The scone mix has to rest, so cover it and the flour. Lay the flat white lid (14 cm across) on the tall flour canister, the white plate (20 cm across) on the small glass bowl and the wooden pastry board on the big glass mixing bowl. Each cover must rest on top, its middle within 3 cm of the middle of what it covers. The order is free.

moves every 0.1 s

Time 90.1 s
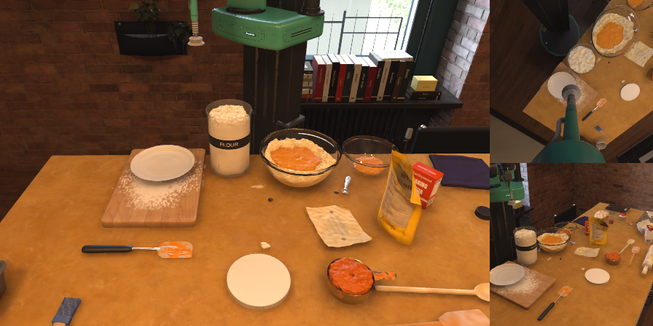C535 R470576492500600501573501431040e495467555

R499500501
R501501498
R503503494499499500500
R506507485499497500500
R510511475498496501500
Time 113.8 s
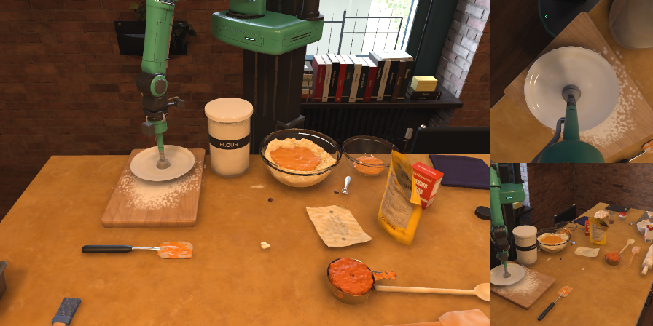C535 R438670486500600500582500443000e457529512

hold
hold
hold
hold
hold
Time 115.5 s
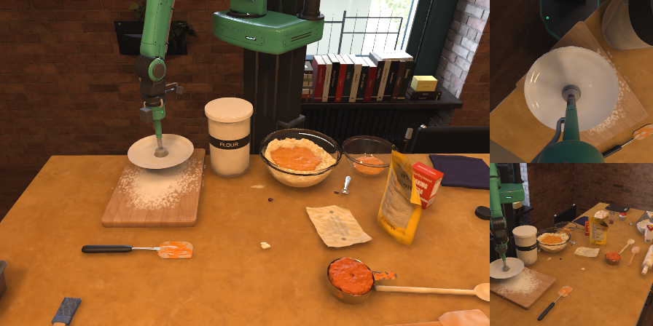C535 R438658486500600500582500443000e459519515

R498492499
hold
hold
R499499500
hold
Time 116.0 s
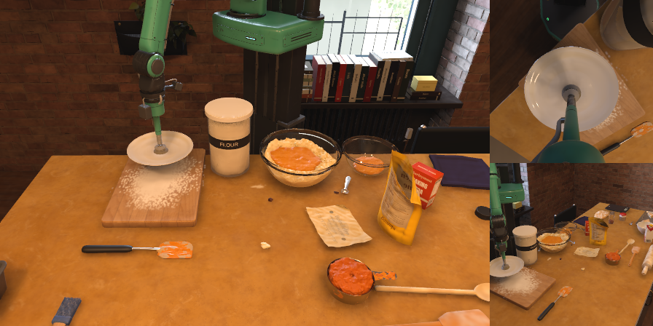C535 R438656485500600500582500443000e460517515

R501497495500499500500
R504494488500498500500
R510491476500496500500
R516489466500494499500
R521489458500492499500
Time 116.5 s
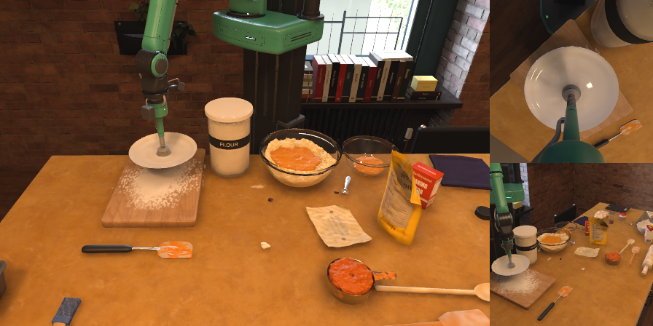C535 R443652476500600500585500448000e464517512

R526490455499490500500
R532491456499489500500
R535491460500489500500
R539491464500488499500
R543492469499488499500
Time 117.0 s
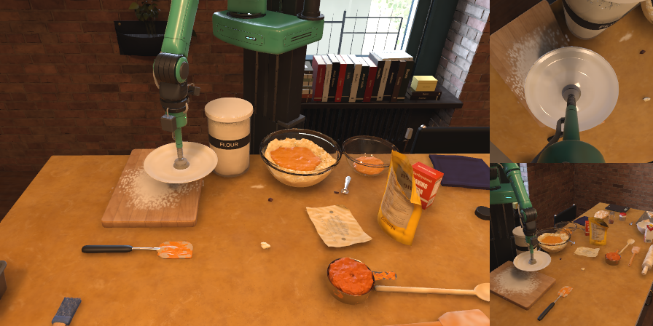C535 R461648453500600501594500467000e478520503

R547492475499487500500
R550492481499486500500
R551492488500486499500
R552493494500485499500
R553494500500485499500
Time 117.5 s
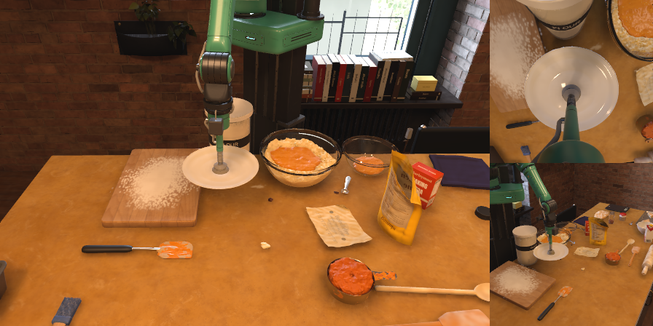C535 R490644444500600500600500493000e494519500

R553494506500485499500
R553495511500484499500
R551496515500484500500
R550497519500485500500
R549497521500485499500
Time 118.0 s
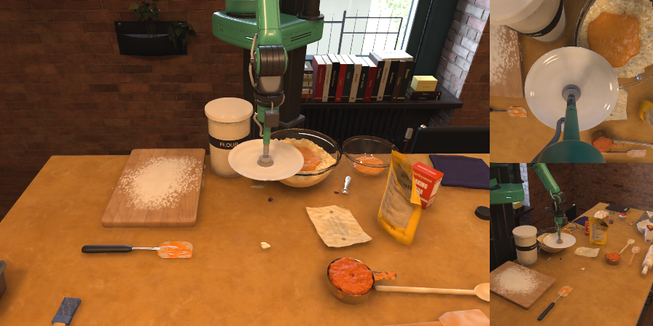C535 R519642451499600500597501523000e511513503

R549498523500485499500
R548498524501486499500
R548499525501486499500
R549498524500486499500
R549499525500487500500
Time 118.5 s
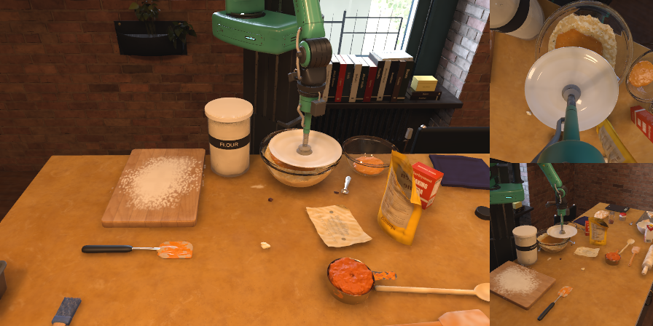C535 R546641465500600499587500549000e527510510

R548499525501487500500
R548499524501487499500
R549499523500488499500
R549499523500489499500
R548499524501489499500
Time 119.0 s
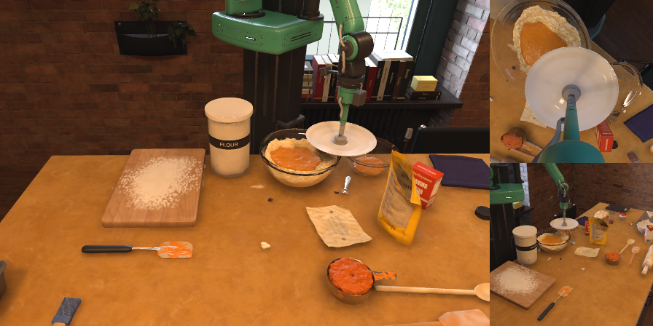C535 R573641479500600499573500568000e542511518

R548501525501489499500
R548503523500490499500
R543507521500492500500
R537510518500493499500
R525510513500495499500
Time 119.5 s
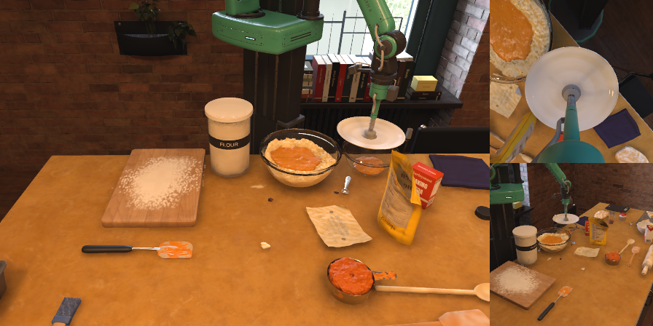C535 R598645491500600500560500580000e555518526

R514507507
R505503502
hold
hold
hold
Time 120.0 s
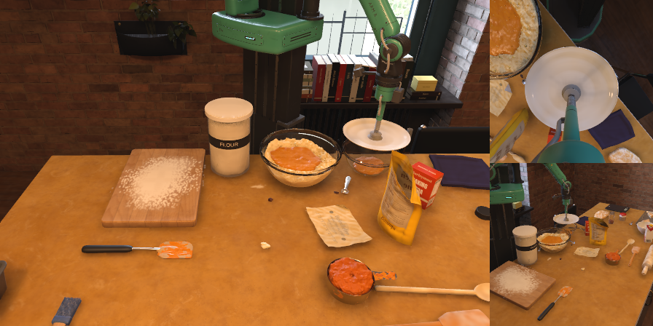C535 R602647493500600500559500581000e558521527

hold
R501499499
hold
hold
hold
R499503499
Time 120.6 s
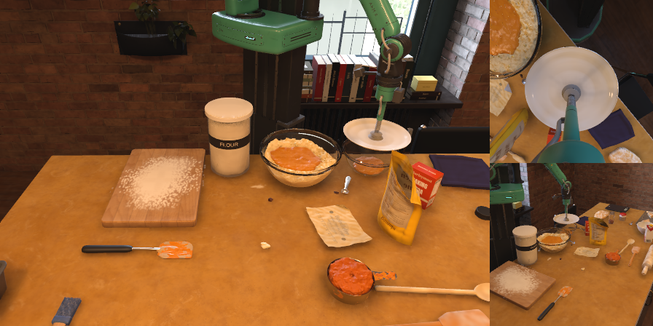C535 R602647493500600500559500581000e558521527

R498508499
R497516499
R496521499500499500500
R497519500
R499514499500500500500
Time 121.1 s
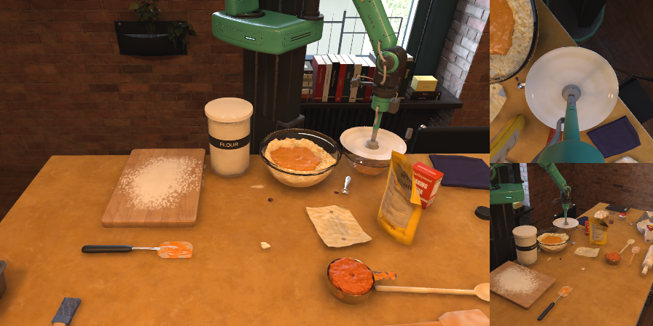C535 R601656494500600500558500581000e559527525

R500510499
R499508499500500500530
R499504499
hold
hold
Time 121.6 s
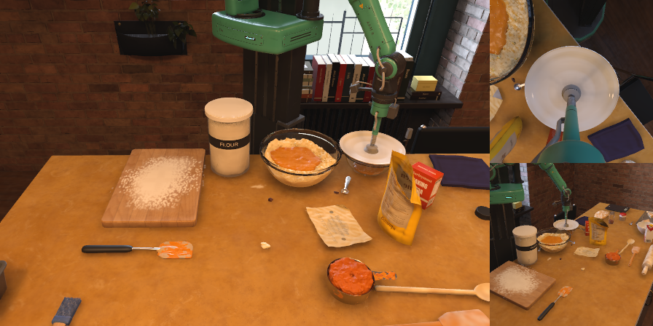C535 R601659493500600500558500581040e560530525

hold
hold
hold
hold
R498500501
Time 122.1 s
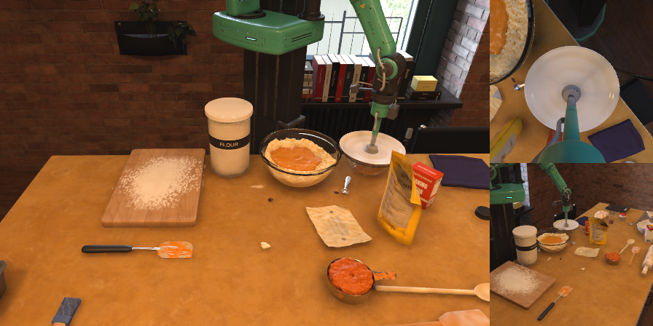C535 R601659493500600500558500581040e560530525

R497499502
hold
R498499501
hold
hold
R496494500500501500500
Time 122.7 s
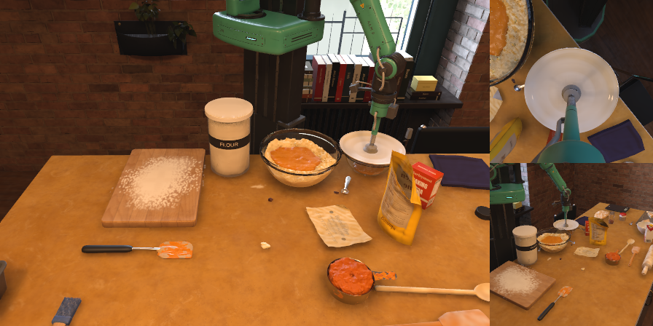C535 R600659494500600500558500581040e560529525

R492488499
R484479496500502500500
R475473493500504500500
R465472490500505500500
R456476488500506500500
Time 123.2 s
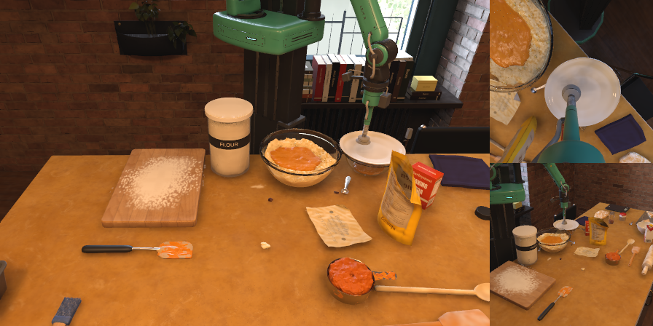C535 R590648491500600500563500578040e552517524

R451484486500507500500
R448490485500507500500
R448496486500507501500
R448499486500508501500
R448501486500508501500
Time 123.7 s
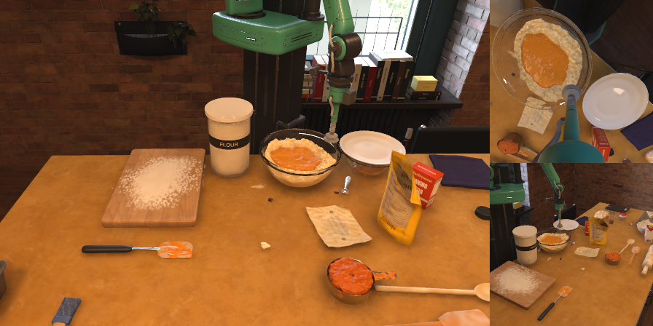C535 R563643483500600500573500568040e537508519

R448502486500508501500
R447501486500508501500
R448500487500508500500
R449499486500509500500
R448498486500509501500
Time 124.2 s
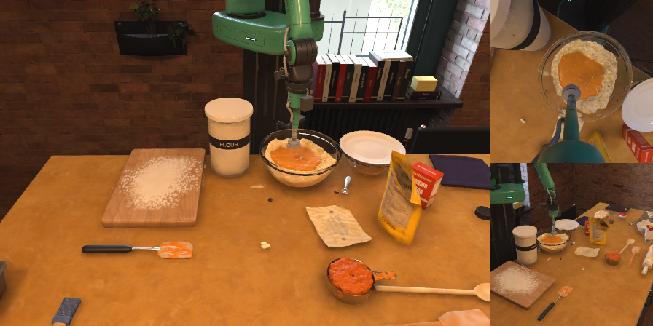C535 R534644475501600501583499556040e521506512

R448497486500509501500
R448497486499509501500
R449498486499509501500
R449499486500508501500
R449499487500508501500
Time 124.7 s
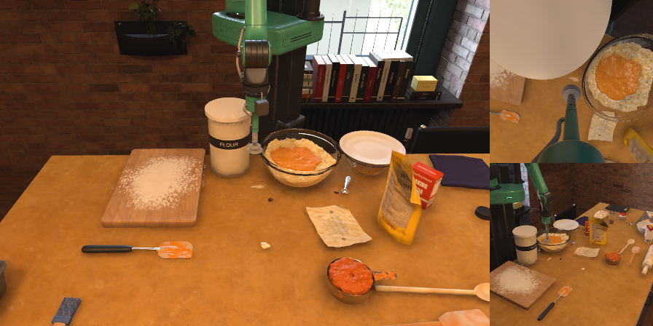C535 R506643467501600500591499541040e503507508

R449500489500509501500
R448502493500509501500
R447504497499509501500
R448506500499508501500
R448508503500508500500
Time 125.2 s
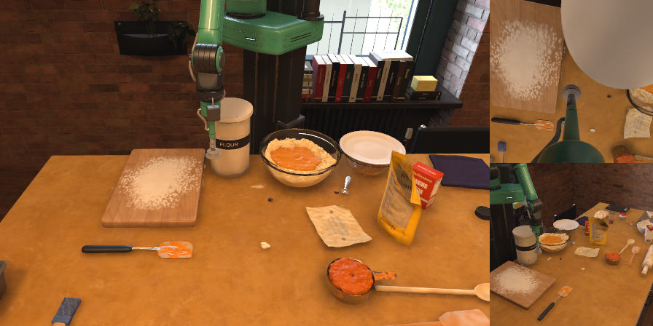C535 R478645463500600500597500525040e487511507

R449511506500508500500
R449513508500507501500
R450515509500506501500
R452516509499506501500
R457517508499505501500
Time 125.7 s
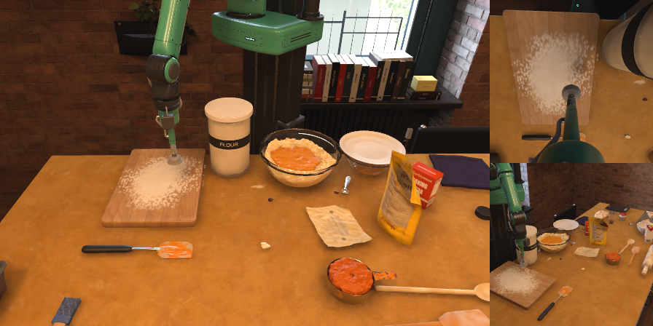C535 R450653466501600500599499512040e470520508

R463516507500504501500
R474512506500503501500
R485507504
R494502502
hold
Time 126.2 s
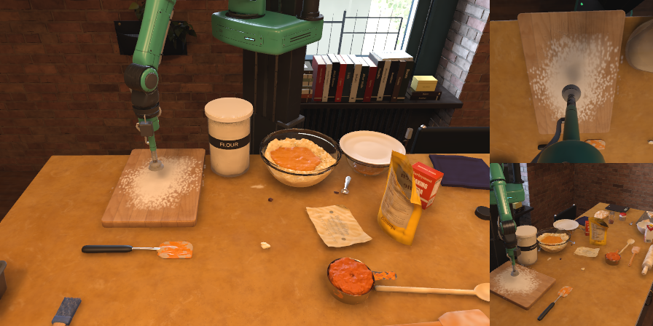C535 R437659468501600500600499508040e462527509

hold
hold
hold
hold
R502499501
hold
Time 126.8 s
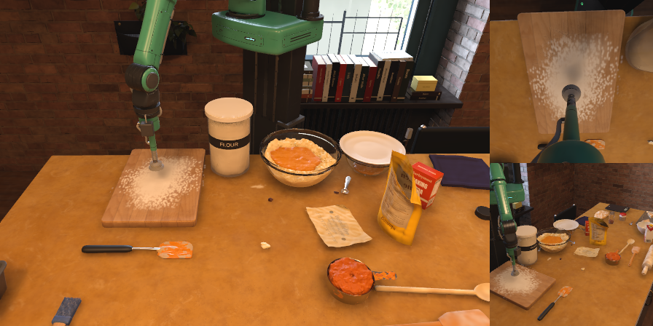C535 R438659468500600500600500508040e463527509

hold
R501499502
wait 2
R500502501
R500506501
R501512502
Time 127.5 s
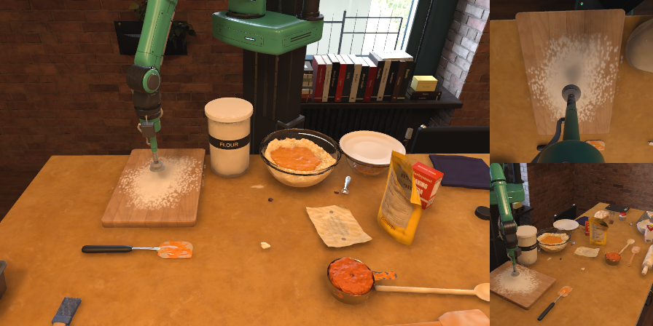C535 R438660468500600500600500508040e463528509

R502519502
R502521502
R501520502
R500515502
R500510501
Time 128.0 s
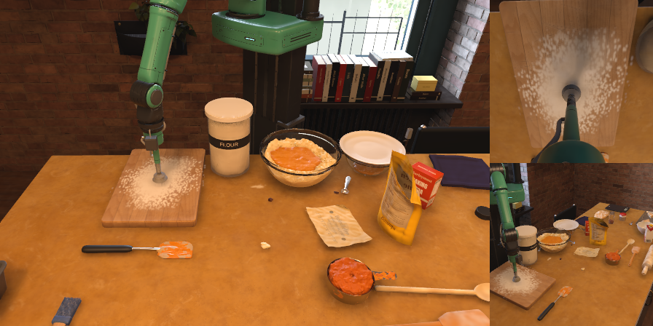C535 R439671468500600501600500508040e462536507

R500504501
R500501501
hold
R500500501500501500460
hold
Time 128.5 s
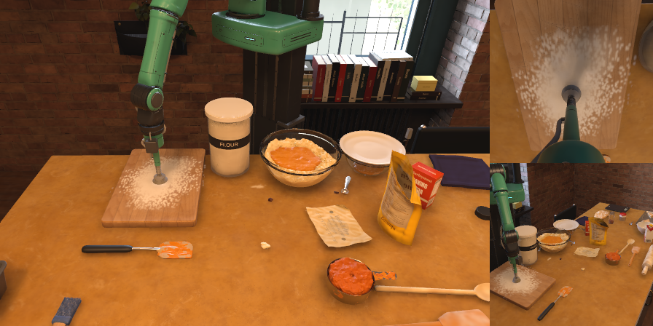C535 R439672468500600500600500507040e462538507

R500500501
hold
hold
hold
hold
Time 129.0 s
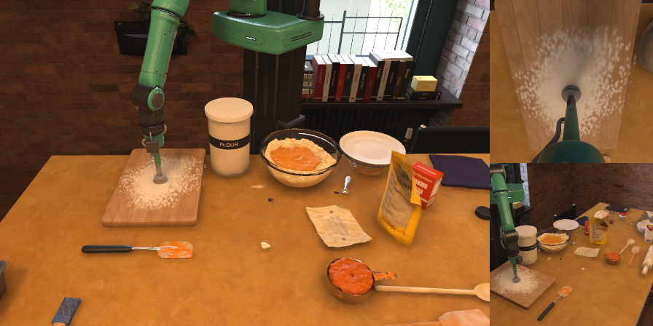C535 R439672468500600500600500507000e462539507

hold
R499494500
R499487500
R498473499
R496463496
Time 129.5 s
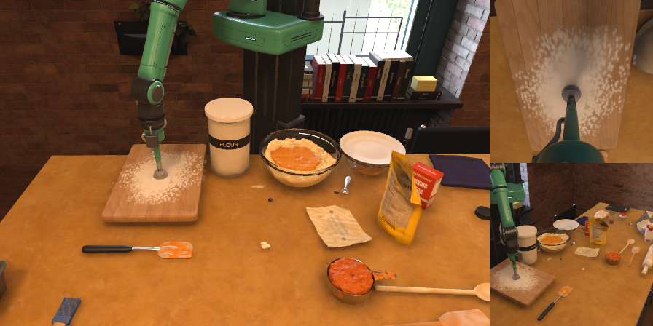C535 R439666469500600500600500507000e462534507

R497463498
R498474500
R498487499
Re498495496
Re498496496
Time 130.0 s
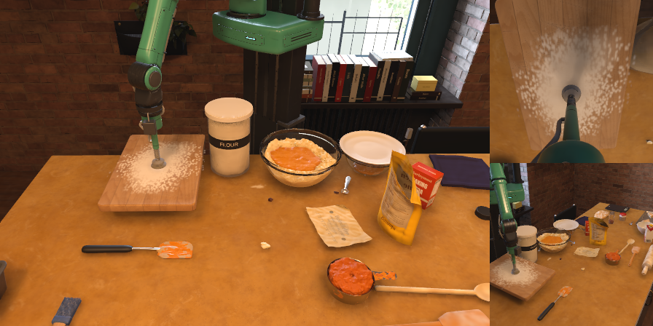C535 R439658469500600501600500507000e463526509

hold
hold
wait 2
R497496499
R497497498
R497497498
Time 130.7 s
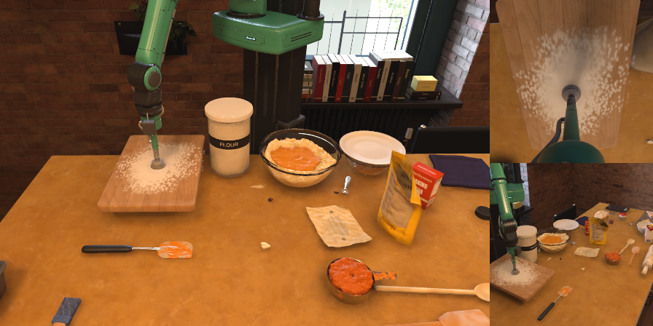C535 R439658468500600500600500507000e463526508

hold
hold
hold
R497490500
R495482501
R491469501
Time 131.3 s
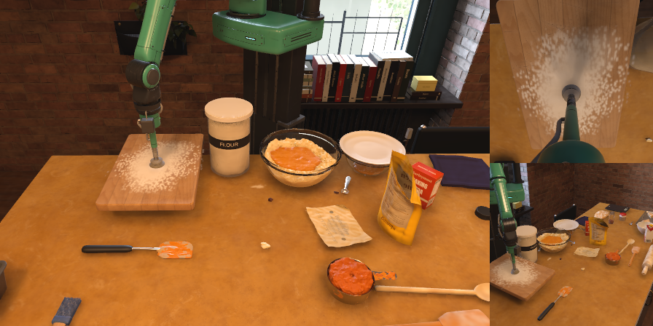C535 R438655468500600500600500507000e463524509

R489459503500501500500
R486450502
R487445503500501500500
R489443503500502500500
R494443503500502500500
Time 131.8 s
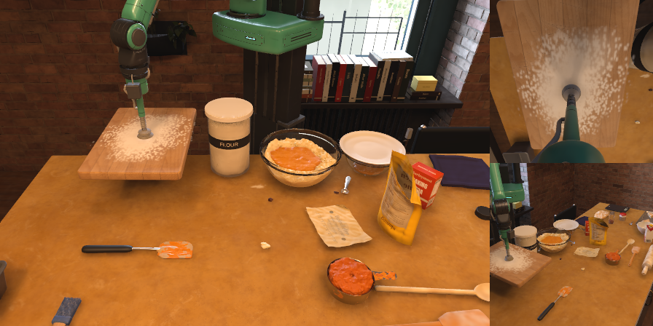C535 R432630470500600500600500505000e464507517

R505445503500502500500
R516449503500503500500
R531459503500503500500
R542469502500502499500
R550481502500502499500
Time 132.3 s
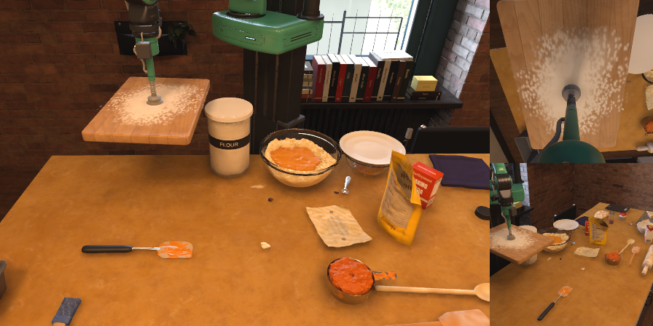C535 R445608472500600500600500500000e476490526

R552488500500502499500
R553493500500502499500
R553495500
R553496501500501499500
R553497501500502499500
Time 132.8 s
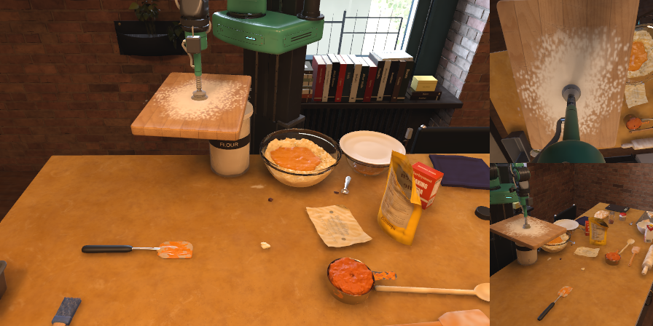C535 R475605473499600499600501495000e490484530

R553497501500502499500
R554497501501501499500
R553496501500501499500
R553497501500502499500
R553497501
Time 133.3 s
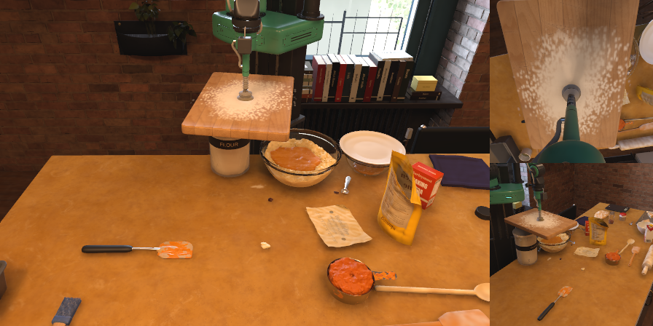C535 R505606474499600500600501491000e503483531

R554497501500501499500
R554499501500501499500
R553502502500501499500
R550509503500502499500
R546516505
